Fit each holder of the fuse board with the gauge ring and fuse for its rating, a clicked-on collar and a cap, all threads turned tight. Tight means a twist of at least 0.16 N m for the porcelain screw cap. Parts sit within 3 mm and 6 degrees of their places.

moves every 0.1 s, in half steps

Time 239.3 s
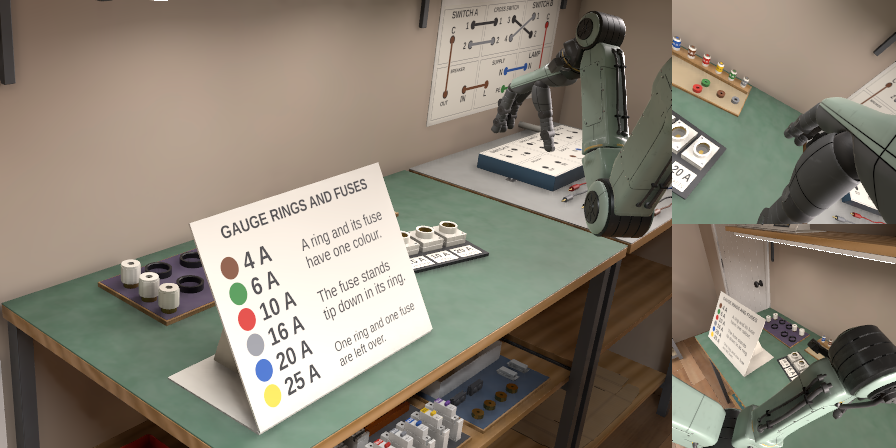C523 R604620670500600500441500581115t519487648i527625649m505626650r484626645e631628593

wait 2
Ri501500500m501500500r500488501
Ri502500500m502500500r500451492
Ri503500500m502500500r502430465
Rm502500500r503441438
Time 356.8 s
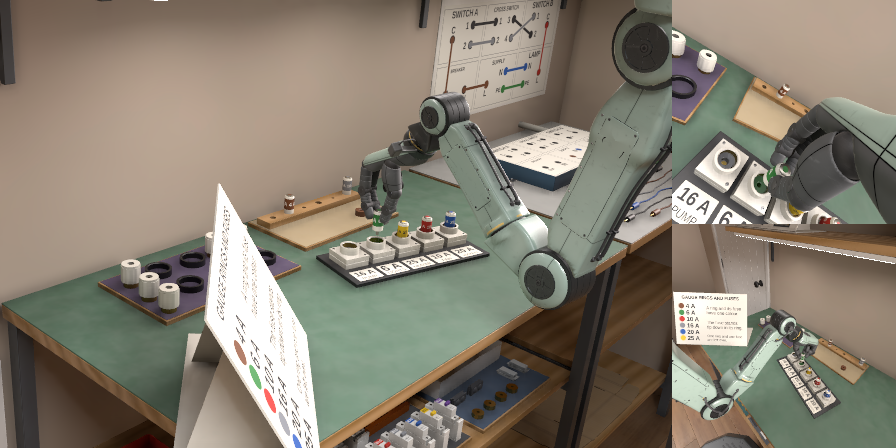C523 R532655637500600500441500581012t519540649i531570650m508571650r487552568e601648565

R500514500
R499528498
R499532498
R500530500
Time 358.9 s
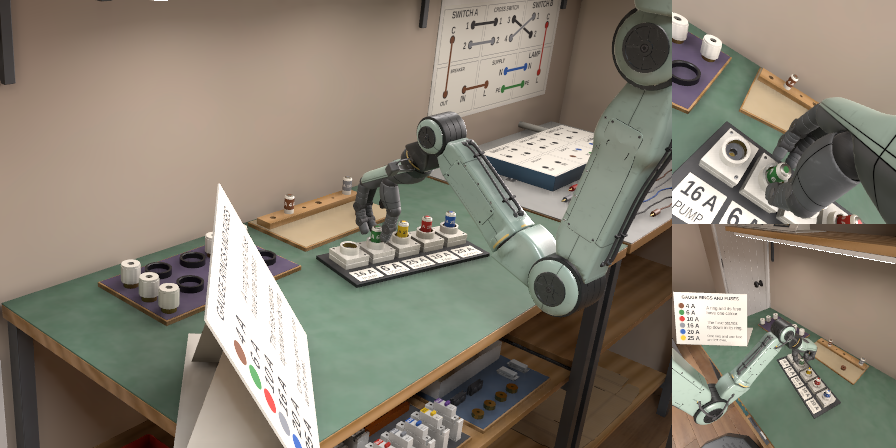C523 R532664637500600500441500581029t519532649i531580650m508580650r487550575e604650561

Rr500498504
hold
R500490500
R500474500
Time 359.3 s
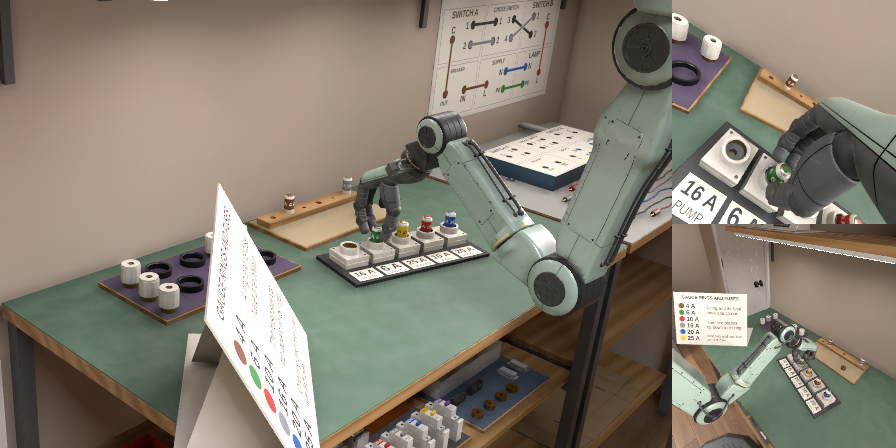C523 R532664637500600500441500581029t519532649i531580650m508580650r487548579e604649561

R500466500
R500470500
R498468511
R494460532
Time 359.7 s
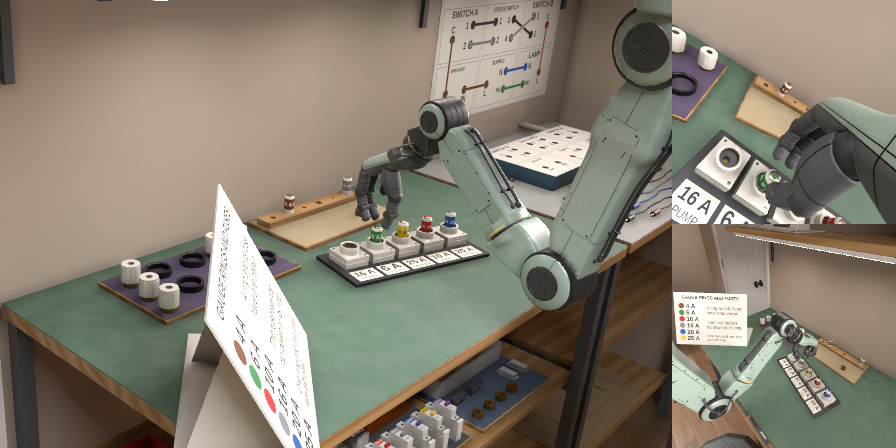C523 R532657637500600500441500581029t519532649i531580650m508580650r487548579e601648565

R489464560
R486482585500498500500
R485496601500496500500
R483500605500496500500
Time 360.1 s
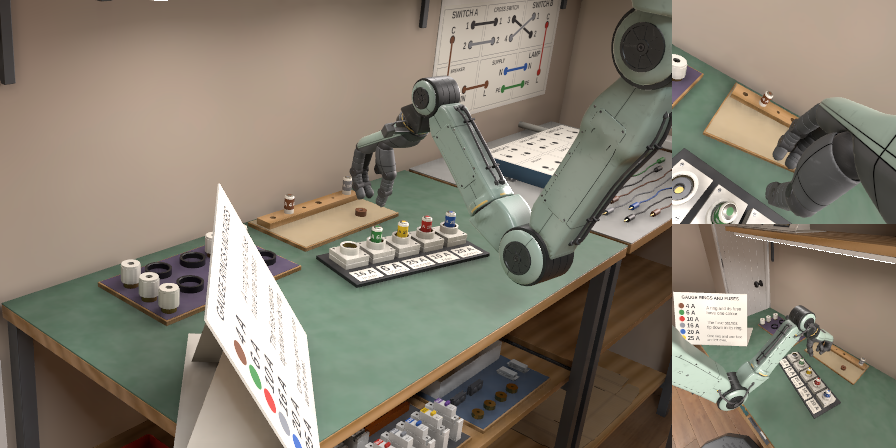C523 R529651655500600499440501580029t519532649i531580650m508580650r487548579e593643579

R483500605
R484500603503496500500
R483500602
R483500605501498502500
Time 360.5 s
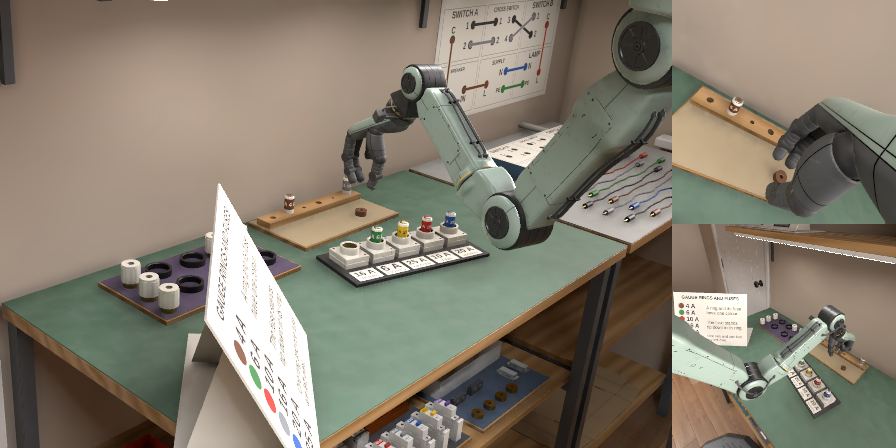C523 R525651679501600499438501578029t519532649i531580650m508580650r487548579e587635594

R483500605501496502500
R483500605
R484502599504498502500
R485504588504498502500
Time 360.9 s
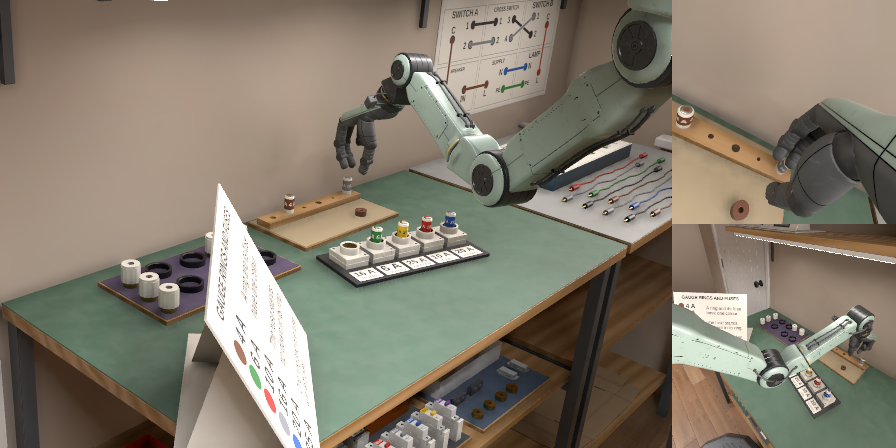C523 R521652701501600499436501576029t519532649i531580650m508580650r487548579e583621611

R487508577503498500500
R489516556
R495520534
R498514514504500502500
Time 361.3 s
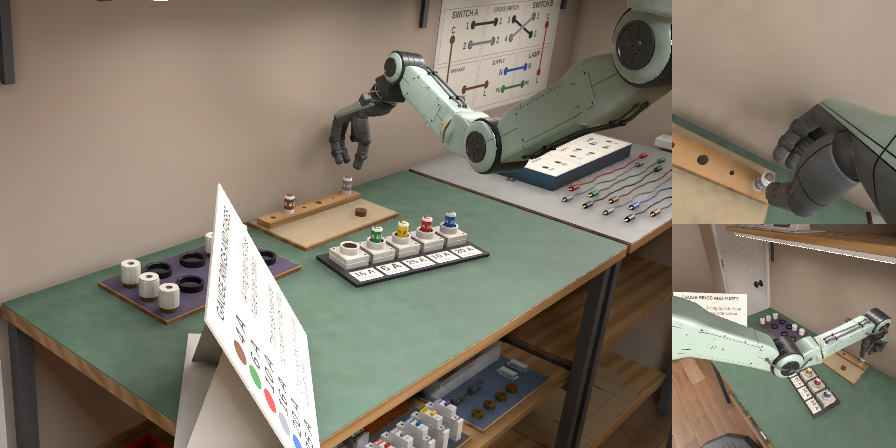C523 R519655714501600499435501576029t519532649i531580650m508580650r487548579e580611619

hold
hold
hold
hold
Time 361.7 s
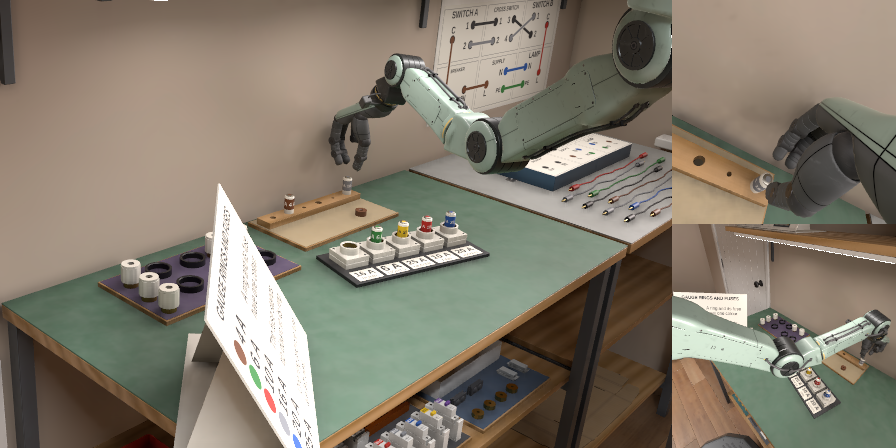C523 R519655715500600500435500576029t519532649i531580650m508580650r487548579e581611619

R500504500
R500516500
R498530501
R497540500
